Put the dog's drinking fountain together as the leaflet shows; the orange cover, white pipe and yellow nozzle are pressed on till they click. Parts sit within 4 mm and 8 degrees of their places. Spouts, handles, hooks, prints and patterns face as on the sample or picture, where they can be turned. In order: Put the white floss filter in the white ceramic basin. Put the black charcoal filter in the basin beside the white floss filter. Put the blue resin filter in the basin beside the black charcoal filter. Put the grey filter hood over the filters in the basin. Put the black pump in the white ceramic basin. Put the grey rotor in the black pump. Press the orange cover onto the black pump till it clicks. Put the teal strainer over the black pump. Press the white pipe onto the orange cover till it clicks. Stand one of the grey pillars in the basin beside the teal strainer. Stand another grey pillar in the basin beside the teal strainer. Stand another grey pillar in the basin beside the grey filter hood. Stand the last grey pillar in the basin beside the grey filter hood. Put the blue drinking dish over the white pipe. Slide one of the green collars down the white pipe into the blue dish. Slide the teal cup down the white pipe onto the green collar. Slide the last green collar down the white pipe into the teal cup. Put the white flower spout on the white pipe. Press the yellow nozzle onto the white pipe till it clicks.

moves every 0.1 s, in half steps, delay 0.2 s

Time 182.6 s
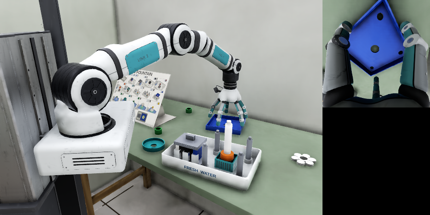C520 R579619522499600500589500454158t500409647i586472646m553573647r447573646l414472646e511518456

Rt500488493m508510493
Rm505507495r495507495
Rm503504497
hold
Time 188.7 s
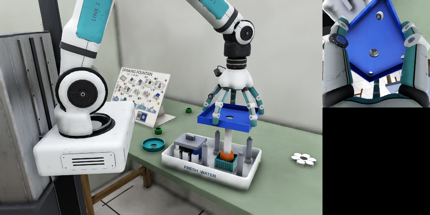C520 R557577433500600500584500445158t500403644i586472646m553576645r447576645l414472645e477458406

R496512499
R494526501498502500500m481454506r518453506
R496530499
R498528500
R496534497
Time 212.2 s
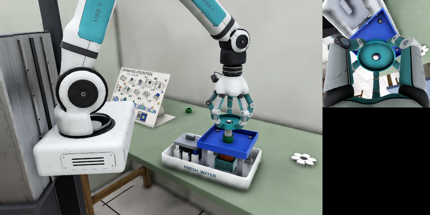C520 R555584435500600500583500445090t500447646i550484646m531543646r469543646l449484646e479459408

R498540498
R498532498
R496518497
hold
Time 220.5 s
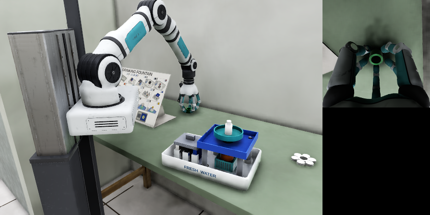C520 R538625576500600500584500445048t500468647i530490647m519526647r481526646l470490646e492496512

Rt500504500i497501500m498497500r502497500l503501500
Rt500507500i493502500m496494500r504495500l506502500
Rt500510500i490503500m494492500r506492500l510503500
Rt500511500i489503500m493491500r507491500l511503500
Rt500507497i490503496m494492496r506492496l510503496
Rt500515491i479507487m487482487r513482487l521507487
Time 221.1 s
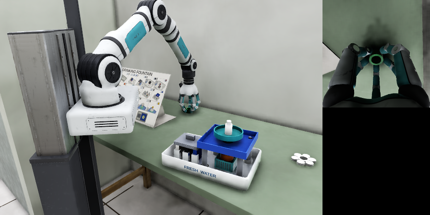C520 R538625576500600500584500445034t500476647i524492647m515520647r485521647l476492647e492496512

Rt500524483i467511474m480472474r520472474l532511475
Rt500526483i466511474m479471474r521471474l533511474
R498486498l533512475
R498466498i467512475r520471475
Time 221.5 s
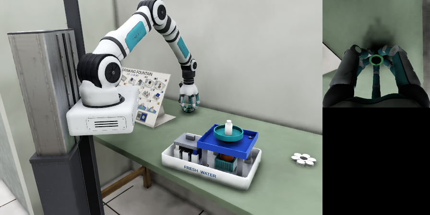C520 R538625576500600500584500445028t500479645i521493646m513518646r487519645l479493645e492496512

R499446492
R499432482m480471475
R503430460
R506438434
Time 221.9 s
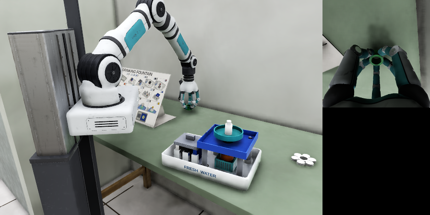C520 R538617575500600500584500445028t500479645i521493645m512518646r487519645l479493645e490489508

R510450412
R510458402
R511462396
R511464394
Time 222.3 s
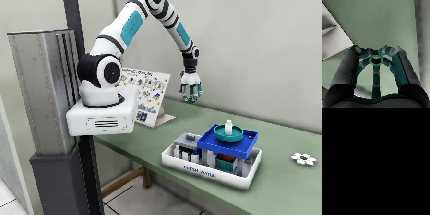C520 R539605560500600500584500445028t500479645i521493645m513518646r487519645l479493645e488477496

R511466394m481470475l532513476
R511466394
R511464394
R511464394
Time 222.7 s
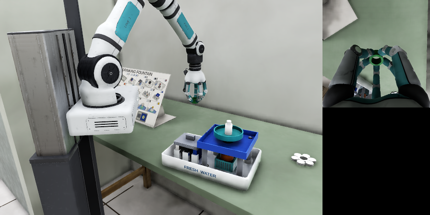C520 R542598538500600501584500445028t500479645i521493646m513518646r487519645l479493645e485467483

R511466394
R511466394i468513475r519470475
R511464394
R511464396
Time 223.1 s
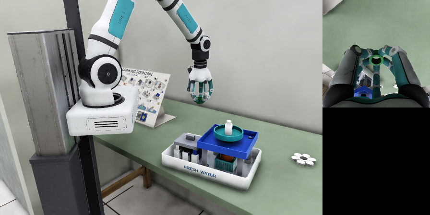C520 R545591515500600501584501445028t500479645i521493646m513518646r487519645l479493645e480461470

R511466396
R511466394
R511466394
R511464394
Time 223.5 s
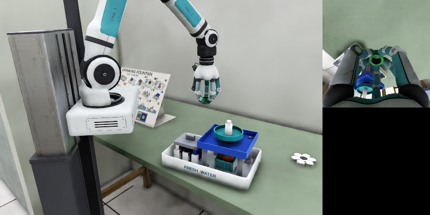C520 R547584496500600501584501445028t500479645i521493645m513518646r487519645l479493645e475458462

R511466394
R511466394
R511466394
R513464395
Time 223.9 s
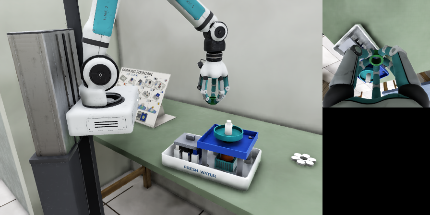C520 R550576471500600501584501445028t500479645i521493645m513518646r487519645l479493645e468455453

R513466395
R511470394
R509492406
R507524428
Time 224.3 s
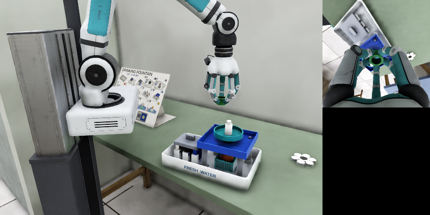C520 R552570451500600501584501445028t500479645i521493645m513518646r487519645l479493645e466454450

R506544456i468514475m481470474r518469474l531514476
R502544480
R499530494
hold
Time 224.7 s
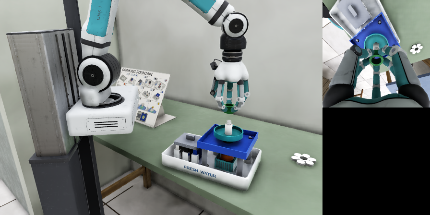C520 R554573435500600501584501445028t500479645i521493645m513518646r487518645l479493645e470455447

hold
hold
R498506502
R498516502
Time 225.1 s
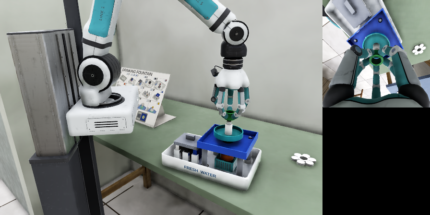C520 R554577435500600500584500445028t500479645i521493645m513518645r487518645l479493645e472456446

R498520502
R498518500
R498518500
R498520500
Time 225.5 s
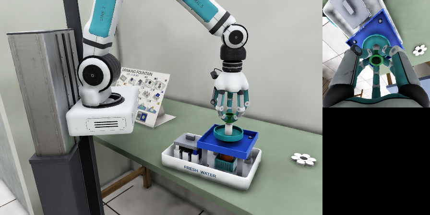C520 R554580435500600500584500445028t500479645i521493645m513518645r487518645l479493645e474456446

R496528499
R496536497
R498534498
R498528500
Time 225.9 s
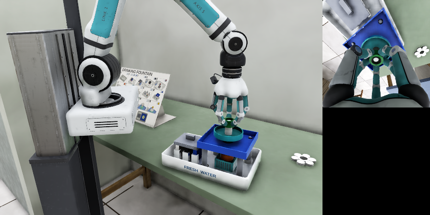C520 R554585435500600500584500445028t500479645i521493645m513518645r487518645l479493645e477457446

R498514500
hold
hold
Rt500507495i485508490m491485489r509484489l514507490
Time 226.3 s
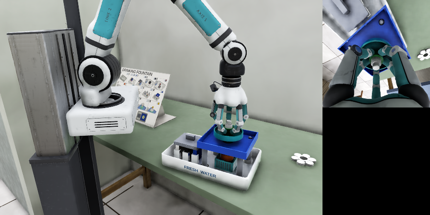C520 R554592435500600500584500445028t500479645i521493645m513518645r487518645l479493645e481459445

Rt500488499i506498499m504505499r496505499l494498499
Rt500491497l494498499
Rt500490497i507498499m504506499r496506499l493499499
Rt500495501i508498500m505507500r496507500l492498500
Rt500498503i507498501m504505501r496506501l494498501
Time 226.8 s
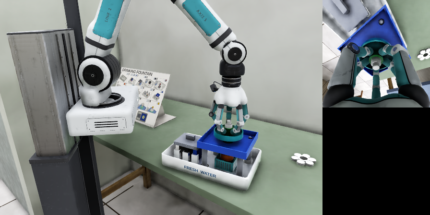C520 R554592435500600500584500445037t500472644i524492644m515520644r485521644l476492644e481459445

Ri504499502m502503502r498503502l497499502
Rt500501502i501500502m501501502l499500502
hold
Rt500500501r500499501
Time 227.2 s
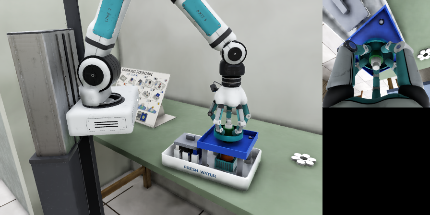C520 R554592435500600500584500445050t500467645i531490645m519527645r481527645l469490645e481459445

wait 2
R498488498
R498478498
R498474500
R496478499
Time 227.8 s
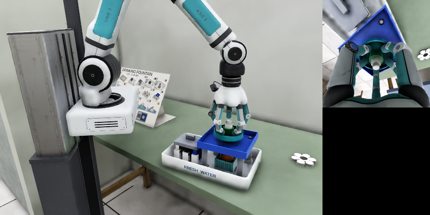C520 R554590435500600500584500445050t500467647i531490646m519527646r480527647l469490646e480458446

hold
R498496498
hold
hold
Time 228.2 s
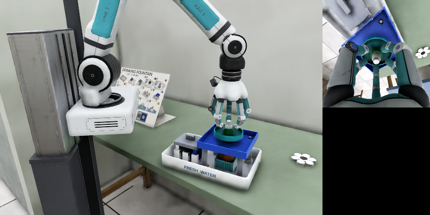C520 R554587435500600500584500445050t500467647i531490646m519527646r480527647l469490646e478458446

hold
hold
R498500500
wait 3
R504480499t500496500i504499500m502503500r498503500l497499500
R518464501500498500500t500493500i507498500m504505500r496506500l493498500
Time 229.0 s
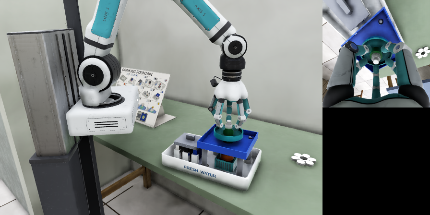C520 R554587435500600500584500445050t500467647i531490646m519527646r480527647l469490646e478458446

R550468503500494500500t500490500i510497500m506508500r494508500l490497500
R582482505500490500500t500489500i511496500m507509500r493509500l489496500
R601494506500488500500t500488500i511496500m507510500r493510500l489496500
R604498507500488500500t500489500i511496500m507509500r493509500l489496500
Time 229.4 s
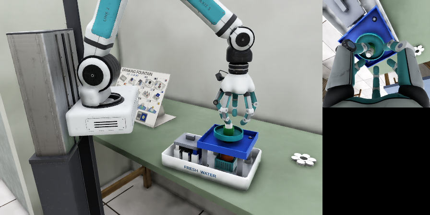C520 R565581436500600500586500448068t500458647i540487647m524534646r475534647l460487646e483460446

R602498507500488500500
R601498506500490498500
R601498506500488498500r499502500
R602500507500488498500
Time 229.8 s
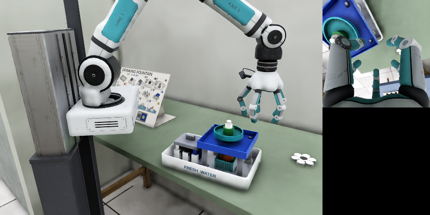C520 R587581438499600500590501456089t500447647i550484646m531542646r469542647l450484646e499469445

R602500507500488498500
R602504507500490498500
R597520505500490498500
R587542504500490498500
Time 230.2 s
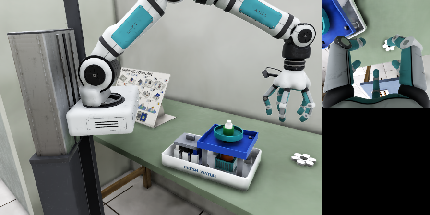C520 R607581439499600500593501463090t500447647i550484646m531543646r469543647l449484646e511479446

R565566502500492498500
R540586501
R518598501
R504600501498498498500
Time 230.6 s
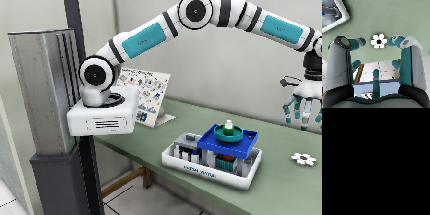C520 R624593440499600500595501469090t500447647i550484646m531543646r469543647l449484646e526498445

R498596498
R496586497500500498500
R496562497
R498538500
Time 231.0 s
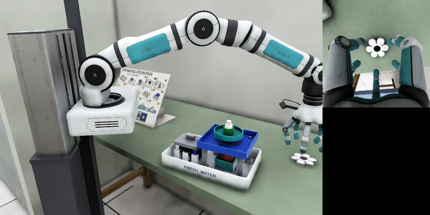C520 R625616440499600499595501470090t500447647i550484646m531543646r469543647l449484646e532513445

R498516500
R498504500
hold
hold
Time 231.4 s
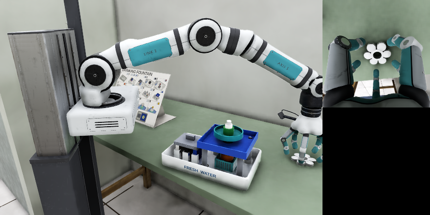C520 R625622440500600500595500469090t500447647i550484646m531543646r469543647l449484646e533516445

R498510498
R500522498
R500524498
R498518500
R498508500
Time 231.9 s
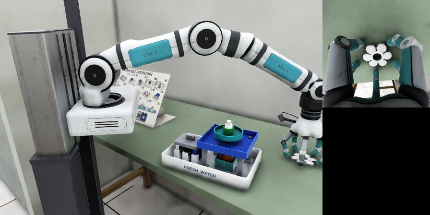C520 R626625440500600500595500469090t500447647i551484646m531543646r469543647l449484646e534517445

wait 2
Rt500502500i499501500m499499500r501499500l501500500
R496502499t500505500i495502500m497496500r503496500l505502500
Rt500509500i492503500m495493500r505493500l508503500
Rt500511500i489504500m494491500r507491500l510503500
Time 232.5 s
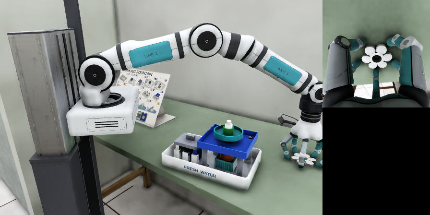C520 R626627440500600500595500469089t500448647i550483646m531542646r469543647l450484646e534519445

Rt500512500i489504500m493491500r507490500l511503500
Rt500511500i489504500m493491500r507490500l511503500
Rt500502500i499500500m499499500r501499500l501500500
Rt500503499i498500499m499497499r502498499l502501499
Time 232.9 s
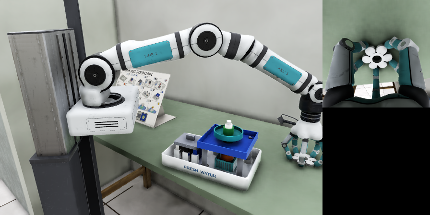C520 R626626440500600500595500469071t500458647i542487647m526535647r474536647l458486647e534519445

R498502498t500502498
R496484499l503501499
R494462499r501498499
R490440498
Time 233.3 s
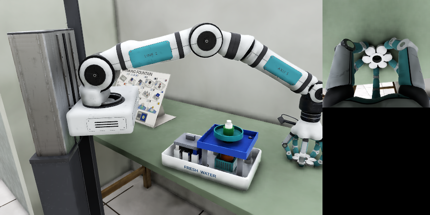C520 R626626440500600500595500469071t500457647i542486647m526535647r474536647l458487647e534518445

R480428496
R462426495502504500500
R444428496502508500500
R426434495500508500500
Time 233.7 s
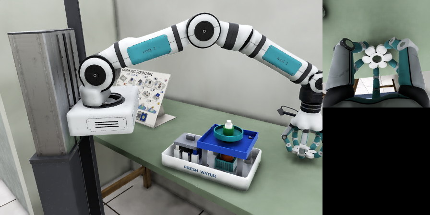C520 R623614440500600500595500469071t500457647i542486647m526535647r474536647l458487647e529505445

R414438492500508500500
R410440492500510500500
R410442492500510502500
R410442492500510502500
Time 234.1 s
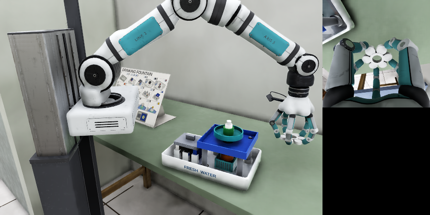C520 R609602439501600500593499464071t500457647i542486647m526535647r474536647l458487647e520489445

R410442492500510502500
R410442492500510502500
R410442492500510502500
R410442492502510502500
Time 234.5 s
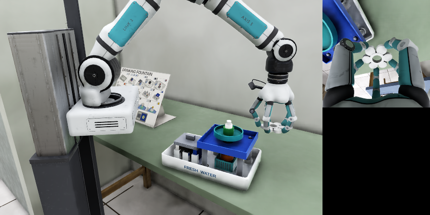C520 R590590438501600500590499457071t500457647i542486647m526535647r474536647l458487647e504472445

R410442492502510502500i497502499r500497499l503500499
R410444492500510502500
R412452492500510502500
R426486495500508502500
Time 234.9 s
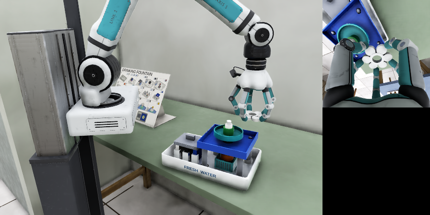C520 R569576436500600500586500450071t500457647i542486646m526535647r474536646l458486646e480458446

R444522494500506500500
R470538497
R490532498
R498518498500500502500
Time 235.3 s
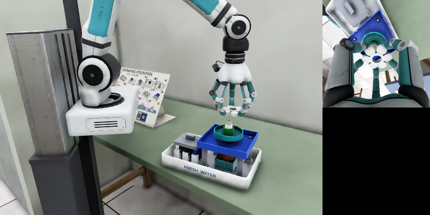C520 R554576435500600500584499445071t500457647i542487646m526535647r473535646l458486646e471456447

R498506498i497500500r501498500
hold
hold
R498512500
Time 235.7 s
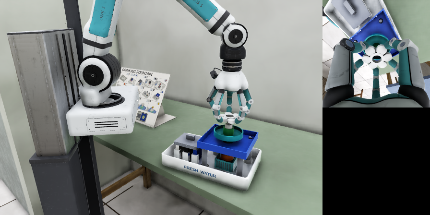C520 R554579435500600500584500445071t500457647i542486647m526535647r473535646l458486646e473456446

R498526502500500498500
R498528502
R496520499
R496516497
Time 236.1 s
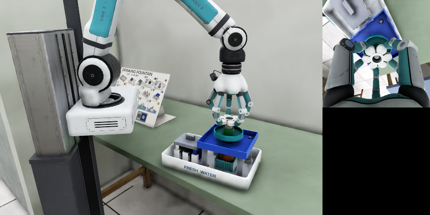C520 R554583435500600500584500445071t500457647i542486647m526535647r474536647l458486646e475457446

R498514498
R498508500
R498502500
hold
